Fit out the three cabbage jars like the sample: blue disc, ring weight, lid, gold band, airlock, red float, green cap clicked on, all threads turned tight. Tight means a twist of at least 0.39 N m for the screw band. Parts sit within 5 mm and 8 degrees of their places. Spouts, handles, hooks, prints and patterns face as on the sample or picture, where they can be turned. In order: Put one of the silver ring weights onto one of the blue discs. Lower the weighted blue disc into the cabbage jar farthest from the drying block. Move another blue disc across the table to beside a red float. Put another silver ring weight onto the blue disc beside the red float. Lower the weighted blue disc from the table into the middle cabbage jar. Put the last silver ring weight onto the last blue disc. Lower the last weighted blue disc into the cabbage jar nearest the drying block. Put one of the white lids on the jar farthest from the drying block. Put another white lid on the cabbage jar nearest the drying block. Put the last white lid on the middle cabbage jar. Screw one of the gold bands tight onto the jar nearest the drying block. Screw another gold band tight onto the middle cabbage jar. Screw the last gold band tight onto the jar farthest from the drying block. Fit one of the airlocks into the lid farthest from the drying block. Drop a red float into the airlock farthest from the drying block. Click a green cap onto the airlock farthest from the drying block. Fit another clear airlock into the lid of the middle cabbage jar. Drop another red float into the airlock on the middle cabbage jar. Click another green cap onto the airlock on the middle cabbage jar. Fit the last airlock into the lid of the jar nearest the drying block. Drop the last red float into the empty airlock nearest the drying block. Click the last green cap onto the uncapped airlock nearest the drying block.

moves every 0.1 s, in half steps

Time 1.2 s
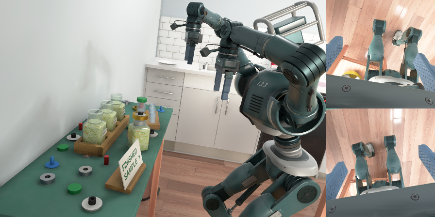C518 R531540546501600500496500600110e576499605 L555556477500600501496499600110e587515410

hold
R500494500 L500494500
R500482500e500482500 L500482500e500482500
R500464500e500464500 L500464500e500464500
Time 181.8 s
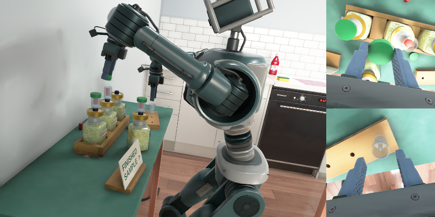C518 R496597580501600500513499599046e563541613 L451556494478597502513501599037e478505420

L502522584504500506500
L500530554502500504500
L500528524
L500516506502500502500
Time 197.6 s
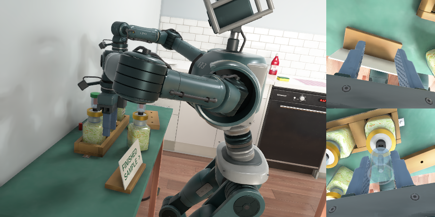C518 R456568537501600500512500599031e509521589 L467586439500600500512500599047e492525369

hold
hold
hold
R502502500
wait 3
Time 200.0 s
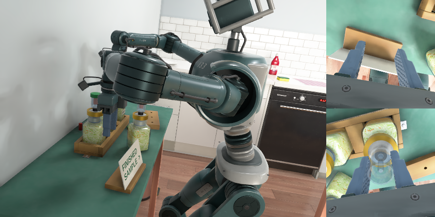C518 R455577537501600500512500599031e509525590 L467586439500600500512500599047e492526369

R500502500
hold
hold
hold
hold
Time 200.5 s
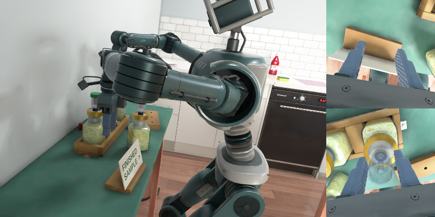C518 R455578537501600500512500599041e509525590 L467586439500600500512500599047e492525369

R500488500
R500474500e504482498
R500452500
R498440500
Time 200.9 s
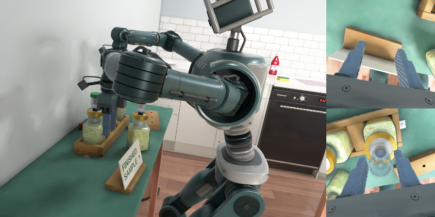C518 R455572537501600500512500599041e509522590 L467586439500600500512500599047e492525369

R492438495500502502500
R483448487500506504489
R460476471502514506500
R439508457503520510500
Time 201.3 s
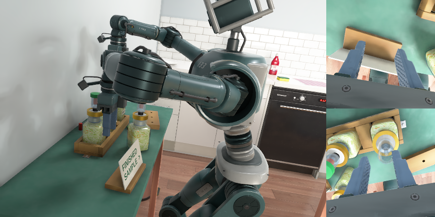C518 R451562534498600500517500599031e507518585 L467586439500600500512500599047e492525369

R426536450505524512500
R424552448503526514500
R428564450503526514500
R433572453505524512500e457520439
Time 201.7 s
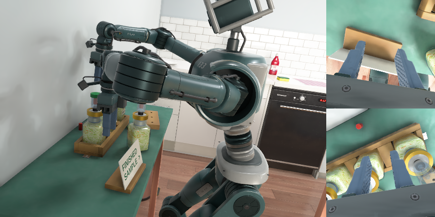C518 R436572524490599504534500594030e497520573 L467586439500600500512500599047e492525369

R437578457505522510500
R443584462503518510500
R456594471503514508500
R467598479503512508500
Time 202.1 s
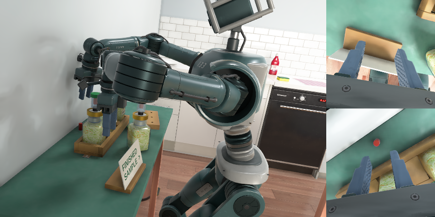C518 R425589515484598509546499589030e489527561 L467586439500600500512500599047e492525369

R483596489
R494586496
R498564500
R500540500
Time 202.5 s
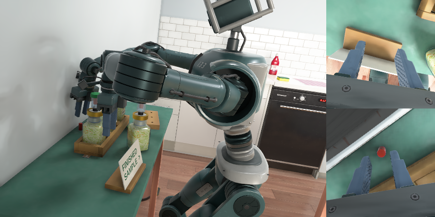C518 R423606514483598510549500587030e487536558 L467586439500600500512500599047e492525369

R500518500
hold
R500500500
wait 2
R500508500
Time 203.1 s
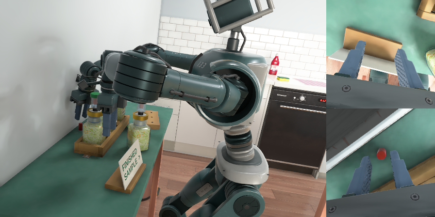C518 R423608514482598510549500587030e487537558 L467586439500600500512500599047e492525369

R500520500
R500532500
R500534500
R500526500
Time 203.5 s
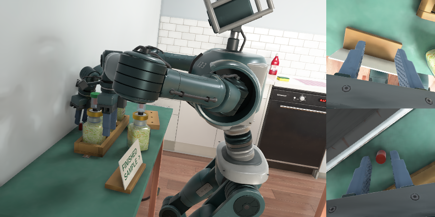C518 R423614514482598510549500587030e486540557 L467586439500600500512500599047e492525369

R502516500
hold
R500502500
hold
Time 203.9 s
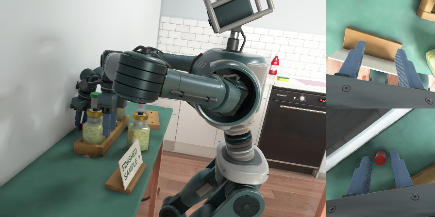C518 R423616514482598510549500587030e486541557 L467586439500600500512500599047e492525369

R500500500500500498482
hold
hold
hold
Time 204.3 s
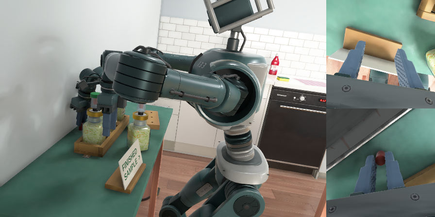C518 R423616514483598510549499587015e486542557 L467586439500600500512500599047e492525369

hold
hold
R500500500500500500495
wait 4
R500488500
R500472500
R500450500
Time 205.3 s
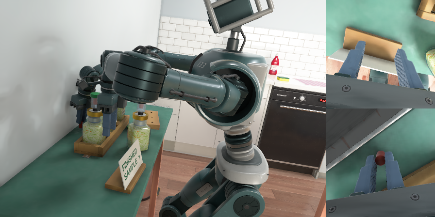C518 R423612514483598510549499587015e486540557 L467586439500600500512500599047e492525369

R500434500
R502414502
R508402505
R517396511
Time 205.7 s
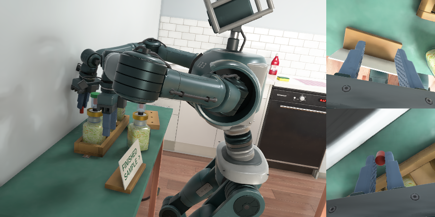C518 R424594514483598510549499587015e488532559 L467586439500600500512500599047e492525369

R529398520e524440532
R540404529e531444542
R548408534500502500500e538448549
R557416538
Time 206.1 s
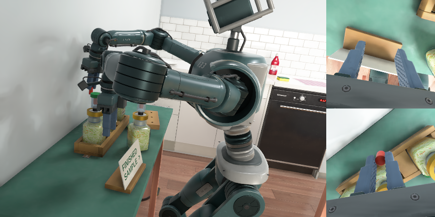C518 R432574521482598510550500587015e494520568 L467586439500600500512500599047e492525369

R563420543
R569428547
R572438550
R572452550
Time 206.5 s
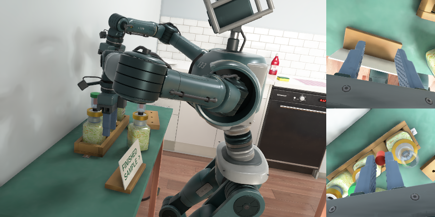C518 R447559531482598510550500587015e504513580 L467586439500600500512500599047e492525369

R567468547
R548488534
R529504518
R512508507
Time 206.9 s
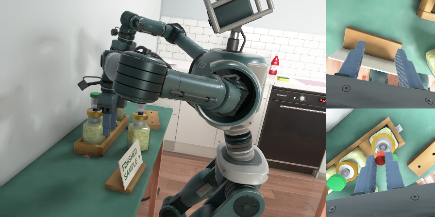C518 R456557537483598510550500587015e513513589 L467586439500600500512500599047e492525369

hold
R500502502
hold
R500502500
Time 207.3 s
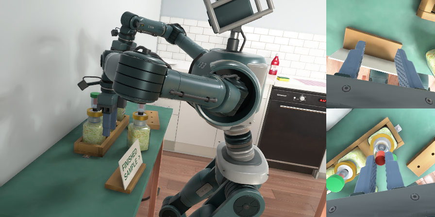C518 R456557537483598511550499587015e513513589 L467586439500600500512500599047e492525369

R498510500498500500500
R498518500
R498528502
R498532500e500506504
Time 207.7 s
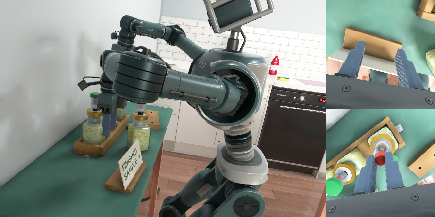C518 R455562537483598510550500587015e513515590 L467586439500600500512500599047e492525369

R500534500
R500530500
R500522500
R500512500
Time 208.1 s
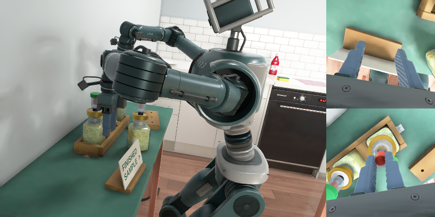C518 R455567537483598510550500587015e512517590 L467586439500600500512500599047e492525369

R500506500
hold
hold
R500500500500498500510
R500500500500498500507
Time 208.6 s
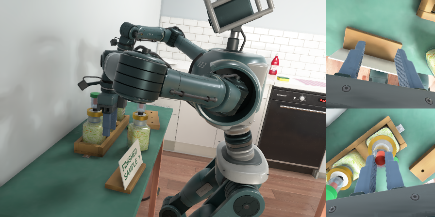C518 R455567537483598510549500587015e512517591 L467586439500600500512500599047e492525369

R500500500500500500500
hold
hold
hold
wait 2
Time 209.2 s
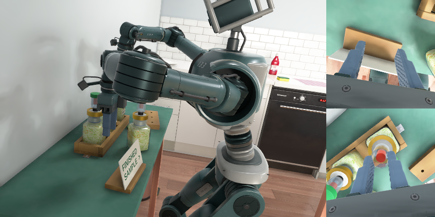C518 R455567537483598510549500587022e512517591 L467586439500600500512500599047e492525369

R500490500
R502478500500498500500
R516476495500490498500
R533486488498482496530
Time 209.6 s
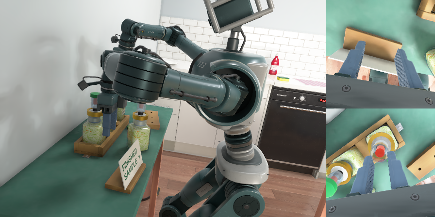C518 R458564536483598509545500589022e513516591 L467586439500600500512500599047e492525369

R547508484498472496500
R556532482498468496500
R558564482498468494500
R551586484498470494500e511532519
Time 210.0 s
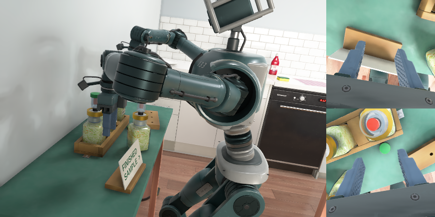C518 R469573533485599504525499597052e516519595 L467586439500600500512500599047e492525369

R539600487498476496500e505538516
R529604492498484498500e497538508
R521608494500490498500
R514610497500492498500
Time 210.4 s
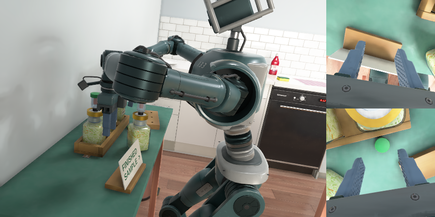C518 R475595531487599502514500599052e516527597 L467586439500600500512500599047e492525369

R506602498
R502590500
R500564500
R500540500
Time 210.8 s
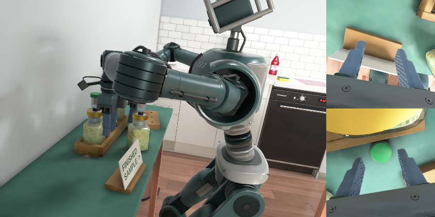C518 R475611531487599502512500599052e513536596 L467586439500600500512500599047e492525369

R500518500
hold
hold
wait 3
R498498500
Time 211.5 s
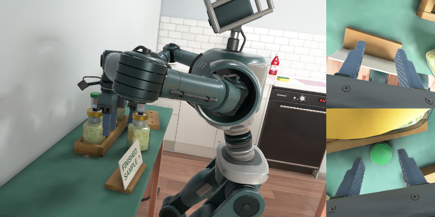C518 R475613531487599502512500599052e513537596 L467586439500600500512500599047e492525369

hold
hold
hold
R500510500
R502522500
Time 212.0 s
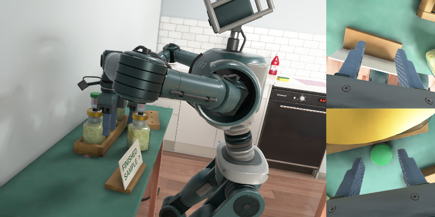C518 R475614531487599502512500599052e513537596 L467586439500600500512500599047e492525369

R502534500
R502538500
R500530500
R500516500
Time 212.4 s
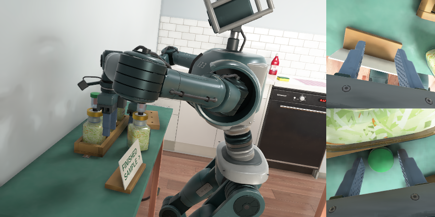C518 R475620531487599502512500599052e512541595 L467586439500600500512500599047e492525369

R500506500
hold
hold
R500500500500500500478
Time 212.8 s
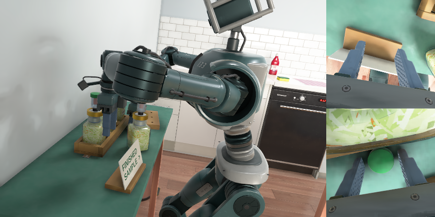C518 R475621531487599502512500599052e512541595 L467586439500600500512500599047e492525369

hold
hold
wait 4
R500498500500500500490
hold
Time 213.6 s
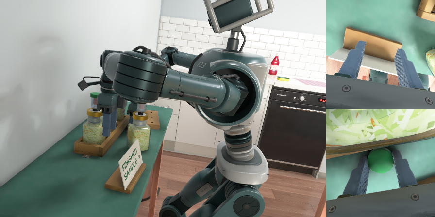C518 R475621531487599502512500599037e512541595 L467586439500600500512500599047e492525369

R500500500
hold
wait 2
R500486500
R500472500e502480500
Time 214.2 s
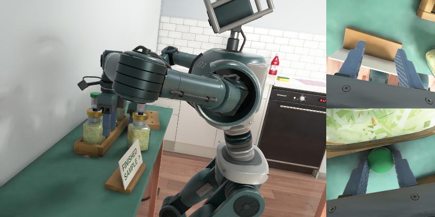C518 R475619531487599502512500599037e512541595 L467586439500600500512500599047e492525369

R500450500
R500432500
R500414500
R500404500
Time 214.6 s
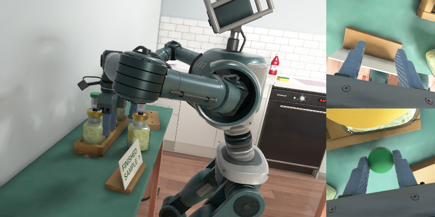C518 R475604531487599502512500599037e514534597 L467586439500600500512500599047e492525369

R496394500
R494390502502500502500e514448499
R488388503502500506500e516448499
R479390506501500508500e514454497
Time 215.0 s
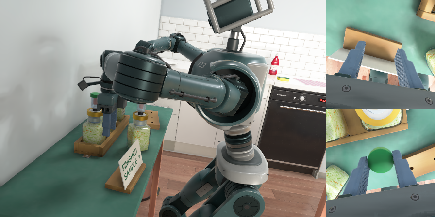C518 R473581532484599502512500599037e517524597 L467586439500600500512500599047e492525369

R467392510501500512500e512460495
R457400513503500516500e509464493
R440420520504500522500e506474494
R430444523504500526500
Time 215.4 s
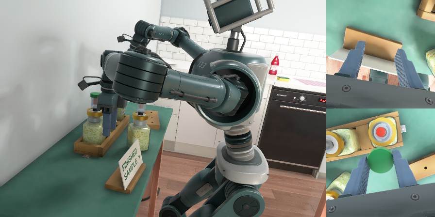C518 R463562535471596504512499599037e519517596 L467586439500600500512500599047e492525369

R442478520504500522500
R463502511503500516500
R484510505
hold
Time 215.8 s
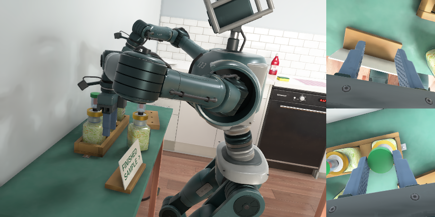C518 R456561537462592505512499599037e519517596 L467586439500600500512500599047e492525369

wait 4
R500502500
hold
hold
hold
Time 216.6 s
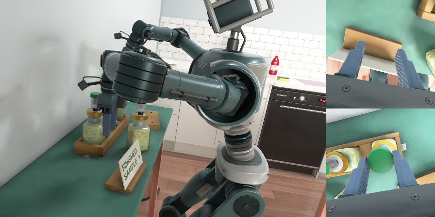C518 R456562537462592505512499599037e519518596 L467586439500600500512500599047e492525369

R498516500
R498530500
R500528502
R500516502500500502500
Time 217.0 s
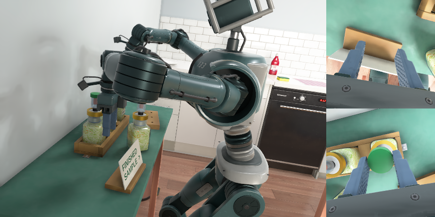C518 R456566537462592505512499599037e519519597 L467586439500600500512500599047e492525369

R496508500
R492504499498500498500
R492504501497500486500
R496504502496500474500
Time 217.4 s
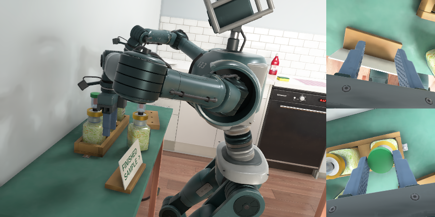C518 R455567537466594504512500599037e518520596 L467586439500600500512500599047e492525369

R498508500497500466500
R498508500496500468500
R500506500498500480500
hold
